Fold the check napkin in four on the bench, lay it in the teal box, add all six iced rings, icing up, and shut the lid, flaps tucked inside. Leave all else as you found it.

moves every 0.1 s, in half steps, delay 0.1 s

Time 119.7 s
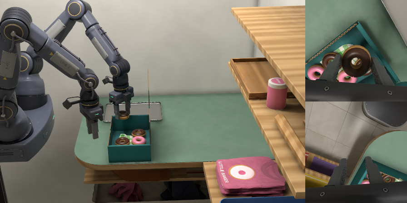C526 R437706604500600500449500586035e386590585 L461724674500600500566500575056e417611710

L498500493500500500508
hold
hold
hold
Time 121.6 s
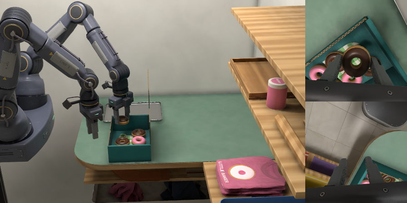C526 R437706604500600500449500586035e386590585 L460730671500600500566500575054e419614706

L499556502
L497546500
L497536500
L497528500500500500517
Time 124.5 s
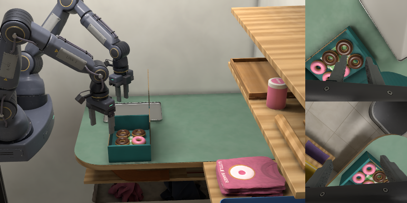C526 R448697602499600500423499564098e388591583 L461706686500600500566500575035e406602720

R544462495501460498500 L524452549494510498500
R542464494500462500500 L522472529491520495500
R543464492500460500500 L526482519488528492500
R542464494500460500500 L527486515485530493500
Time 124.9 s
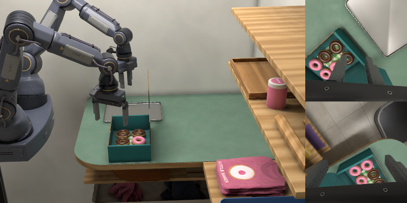C526 R457690601500600500408500539109e391593582 L466696696502600496571502571035e401601726

R542464497500460500500 L527488512487528494500
R544468498498462499500 L528490510487528494500
R554472501498466499500 L532492509485530493500
R564478507500472500500 L533494510485530493500
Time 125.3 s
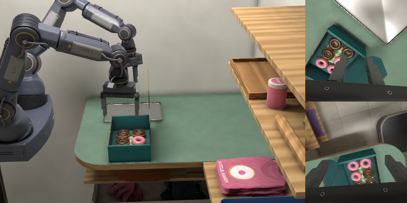C526 R467683600500600500401500511109e396595582 L472693699504599486584504554035e402603732

R585488520500484500500 L535494511485530493500
R599498529 L533492510485528493500
R604504538 L532492509485528493500
R602506547 L532492509485528493500
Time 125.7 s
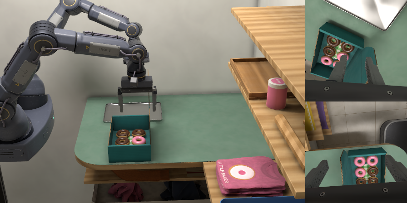C526 R484680603499600500400499498109e409604587 L479692701505596474594505534035e405609737

R578508569 L532492509485528493500
R550508590 L532492509485528493500
R522508607 L526492509488526492500
R503508608 L522494508490522494500
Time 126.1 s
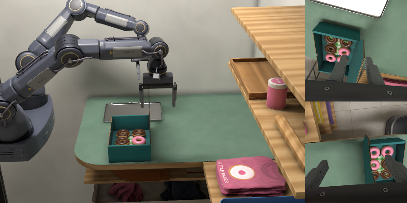C526 R501682617499600500400499499109e425619599 L487691703503593463599502513035e410616741

R497506590 L513496503493514496500
R498504558501500498500 L506498500496506499500
R497502529
hold
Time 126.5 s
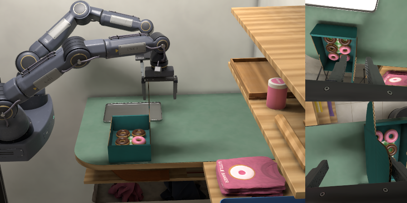C526 R502684636500600500400500499109e428624610 L490690704501590457600500502035e413621742

L498498499
hold
hold
hold
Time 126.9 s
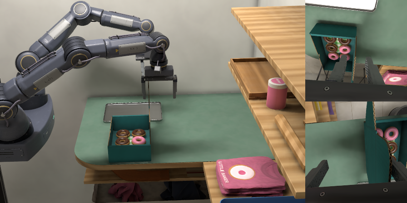C526 R502684637500600500400500499109e428624611 L491690704501590457600500502035e414622742

hold
R495498496 L495496496
hold
hold
R497498497
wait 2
R496514499
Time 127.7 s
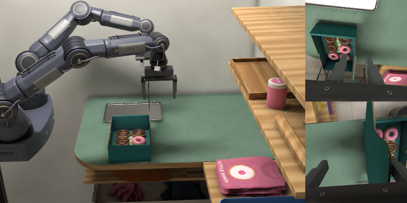C526 R502684637500600500400500499109e427623610 L490690704501590457600500502035e413621742

R494530500
R487532500500498497500
R477522499
R469510497500500494500 L497498497
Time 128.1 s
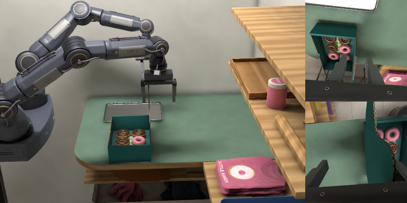C526 R501688637500600500400500498109e427623609 L490690704501590457600500502035e413621742

R466506497501500493500
R466506497501500493500
R469512497
R469516497500500497500
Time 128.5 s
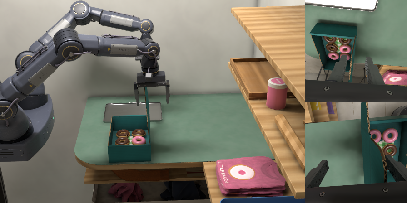C526 R495690637505600500400505498109e421614605 L490690704501590457600500502035e414621742

R466524497500500497500
R464534496
R463546497
R469562497
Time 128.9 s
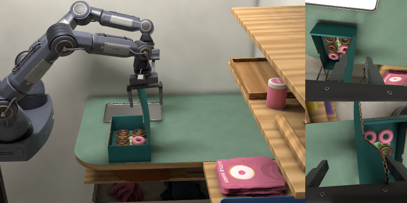C526 R488692637506600500400506498109e417609603 L490690704501590457600500502035e414621742

R474574496
R484562497
R487538497500500497500
R491498498
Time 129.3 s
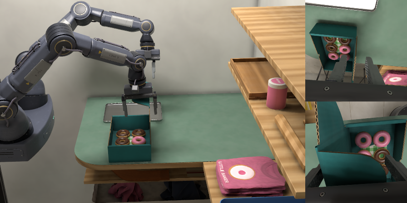C526 R483703637506600500400506498109e417609603 L491690704501590457600500502035e414622742

R494458498
R494426498
R496410499500500500460
R510402501502500501500
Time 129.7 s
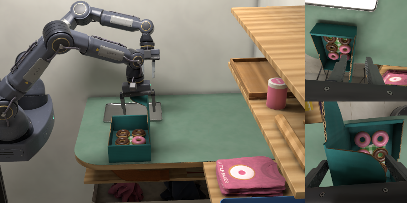C526 R481697636507600500400507498109e414606602 L490690704501590457600500502035e414621742

R527410499500500503500
R545418499500500506500
R552428500499500507500
R544446501
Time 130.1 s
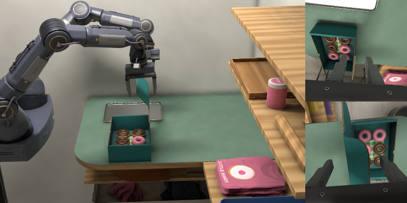C526 R486678636505600500400505498082e414606602 L490690704501590457600500502035e414621742

R528464500500500503500
R513482500
R503494497
hold
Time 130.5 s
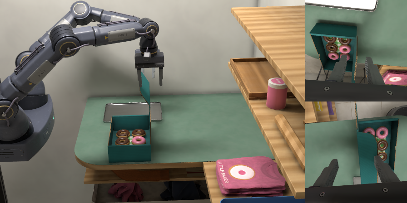C526 R494670637502600500400502498069e419612607 L490690704501590457600500502035e413621742

hold
R498518499
R496536499
R486542498
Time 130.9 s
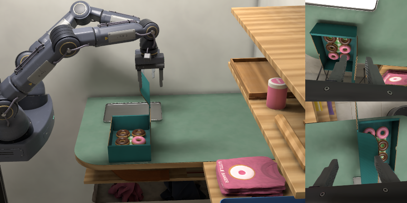C526 R494672637502600500400502498070e419612607 L490690704501590457600500502035e413621742

R473538498500500497500
R463538497500500494500
R463538497501500493500
R471544497501498493500
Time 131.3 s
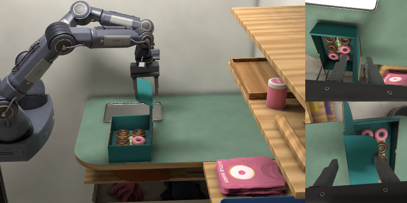C526 R488680637504600500400504498070e416608604 L490690704501590457600500502035e414621742

R483548499500500494500
R497552497
R508550499
R514540499
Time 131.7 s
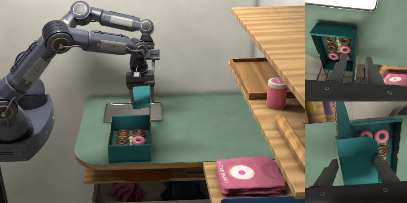C526 R485690637506600500400506498070e415607602 L490690704501590457600500502035e414621742

R514526499
R508512499
hold
hold
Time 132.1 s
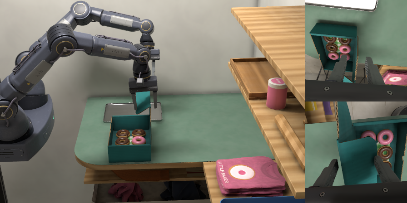C526 R488695637506600500400506498070e418610603 L490690704501590457600500502035e414621742

R500500497501498498460
R500500497501498498460
R500500497500500497460
hold
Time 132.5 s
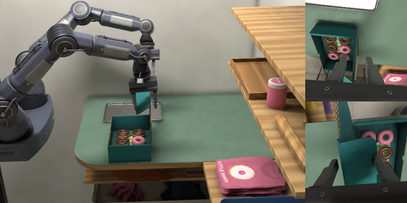C526 R488695637507600501400507498063e418610603 L490690704501590457600500502035e414621742

R500498497500500500460
R498498499500500500490
R500500500500500500490
R498500499498500499491
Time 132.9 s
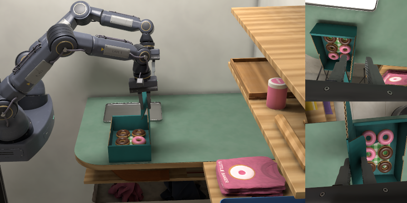C526 R488695637507600500400507498019e418610603 L490690704501590457600500502035e414621742

R498500499
hold
hold
R500500500501500498500
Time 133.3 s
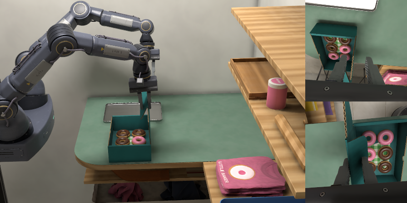C526 R488695637507600500400507498014e418610603 L490690704501590457600500502035e414621742

R498500499501500498497
hold
hold
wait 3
R496482499500500500528
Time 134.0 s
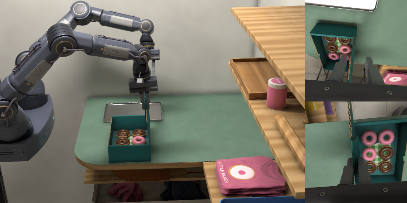C526 R488695637507600500400507498007e418610603 L490690704501590457600500502035e414621742

R496466499
R497452497
R496452492
R499454473
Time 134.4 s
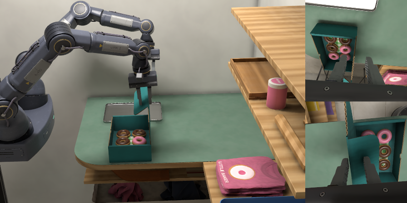C526 R488688636507600500400507498035e416608602 L490690704501590457600500502035e414621742

R503460450
R508464423
R513470404
R514482397503500500500
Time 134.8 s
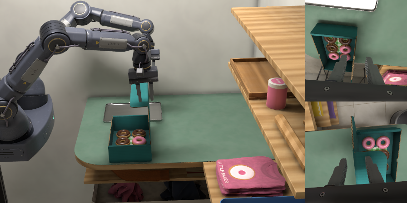C526 R489680624507600500400507498035e413605597 L490690704501590457600500502035e414621742

R512496405506500500500
R506508431516500503500
R500518463529498506500
R499530483537498505500
